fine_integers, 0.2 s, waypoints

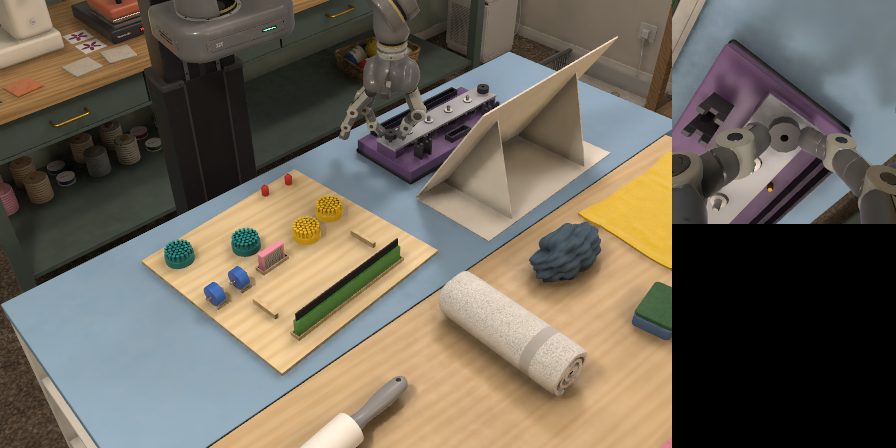R 492 189 952, 0 0 -100, -75 -66 0, 21, tips 0 -23 176, 30 95 176, 0 21 178, -30 101 174. Base. Camera 1562 -632 1808, -65 41 -64, 56 83 -4
49159,18900,95158,28644,-12851,-9,2073,0,-2282,17563,3034,9487,17567,0,2122,17754,-3034,10091,17409,0,0,0

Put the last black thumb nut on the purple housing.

49185,18918,94704,28645,-12869,21,612,0,-1382,17262,3034,9496,17559,0,770,17284,-3034,10055,17429,11,4,-1
